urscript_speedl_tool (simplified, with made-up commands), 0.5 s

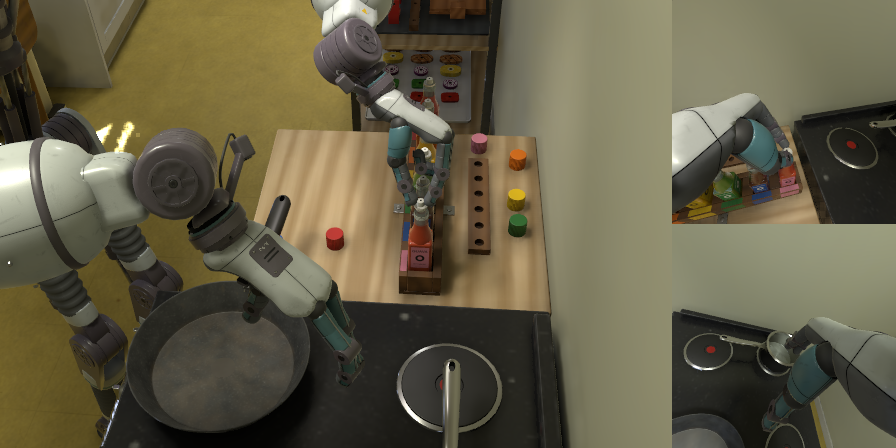R -84 760 571, 0 100 0, 83 0 -55, 119, tips 21 -14 152, 30 130 154, 6 130 155. L 88 886 939, -3 87 -49, -100 0 6, 0, tips 22 -43 153, 25 -72 155, 9 -54 84. Base. Camera 1084, -4 71 70, 100 5 0

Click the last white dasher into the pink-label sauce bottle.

right: speedl(in_tool([0.000, 0.000, 0.000, 0.00, 0.00, 0.00]), a=5)
right: rq_move(0)
right: set_thumb([0.000, 0.000, 0.000])
right: set_index([0.000, 0.000, 0.000])
right: set_middle([0.000, 0.000, 0.000])
left: speedl(in_tool([-0.009, 0.000, 0.015, 0.00, 0.00, 0.00]), a=5)
left: rq_move(254)
left: set_thumb([0.000, 0.000, 0.000])
left: set_index([0.000, 0.000, 0.000])
left: set_middle([0.000, 0.000, 0.000])
set_base([0.000, 0.000, 0.000])
